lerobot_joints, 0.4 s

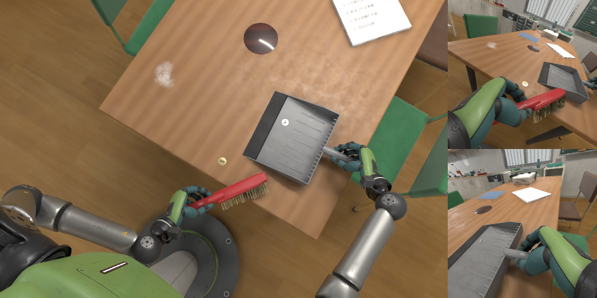R joints 30 21 -12 58 74 -57 -13, 640 -203 791, -10 67 -73, 99 16 1, 15, tips 15 31 124, 19 61 126, 3 61 126, -13 54 122, -28 54 109. L joints -4 31 -72 123 -51 -76 148, 306 30 805, 54 -58 -61, -68 -72 9, 15, tips 19 -31 124, 21 -63 125, 5 -59 124, -12 -47 116, -21 -34 96. Camera 290 -46 1798, 16 12 -98, 58 -82 -1
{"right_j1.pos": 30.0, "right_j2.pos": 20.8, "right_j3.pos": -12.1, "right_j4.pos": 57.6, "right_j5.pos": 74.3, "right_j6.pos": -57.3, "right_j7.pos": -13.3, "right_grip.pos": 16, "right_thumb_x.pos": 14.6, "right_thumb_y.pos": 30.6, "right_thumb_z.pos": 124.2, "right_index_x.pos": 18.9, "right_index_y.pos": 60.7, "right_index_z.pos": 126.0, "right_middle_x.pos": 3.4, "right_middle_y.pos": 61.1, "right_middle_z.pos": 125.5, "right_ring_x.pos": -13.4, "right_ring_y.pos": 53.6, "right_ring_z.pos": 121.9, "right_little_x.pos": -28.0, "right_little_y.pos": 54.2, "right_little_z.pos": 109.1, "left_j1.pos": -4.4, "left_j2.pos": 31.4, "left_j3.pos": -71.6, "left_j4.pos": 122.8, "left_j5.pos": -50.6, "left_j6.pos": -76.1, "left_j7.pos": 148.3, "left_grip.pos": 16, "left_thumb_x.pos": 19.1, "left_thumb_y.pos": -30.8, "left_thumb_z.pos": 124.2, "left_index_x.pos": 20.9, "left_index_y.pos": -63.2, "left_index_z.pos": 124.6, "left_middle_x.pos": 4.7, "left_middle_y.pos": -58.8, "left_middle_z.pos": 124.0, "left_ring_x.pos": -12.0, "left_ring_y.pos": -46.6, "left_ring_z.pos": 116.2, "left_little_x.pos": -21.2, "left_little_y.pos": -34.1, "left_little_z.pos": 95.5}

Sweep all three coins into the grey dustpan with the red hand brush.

{"right_j1.pos": 29.9, "right_j2.pos": 20.9, "right_j3.pos": -12.4, "right_j4.pos": 57.9, "right_j5.pos": 73.6, "right_j6.pos": -57.0, "right_j7.pos": -13.1, "right_grip.pos": 0, "right_thumb_x.pos": 14.8, "right_thumb_y.pos": 66.8, "right_thumb_z.pos": 108.1, "right_index_x.pos": 19.9, "right_index_y.pos": 34.1, "right_index_z.pos": 114.4, "right_middle_x.pos": 4.5, "right_middle_y.pos": 46.5, "right_middle_z.pos": 117.9, "right_ring_x.pos": -12.2, "right_ring_y.pos": 49.0, "right_ring_z.pos": 119.4, "right_little_x.pos": -29.0, "right_little_y.pos": 54.2, "right_little_z.pos": 109.1, "left_j1.pos": -6.9, "left_j2.pos": 34.2, "left_j3.pos": -68.2, "left_j4.pos": 124.1, "left_j5.pos": -51.5, "left_j6.pos": -78.7, "left_j7.pos": 150.6, "left_grip.pos": 1, "left_thumb_x.pos": 17.4, "left_thumb_y.pos": -67.0, "left_thumb_z.pos": 106.8, "left_index_x.pos": 20.2, "left_index_y.pos": -44.3, "left_index_z.pos": 117.6, "left_middle_x.pos": 5.0, "left_middle_y.pos": -48.2, "left_middle_z.pos": 119.8, "left_ring_x.pos": -11.9, "left_ring_y.pos": -45.0, "left_ring_z.pos": 115.5, "left_little_x.pos": -16.2, "left_little_y.pos": -31.5, "left_little_z.pos": 91.6}
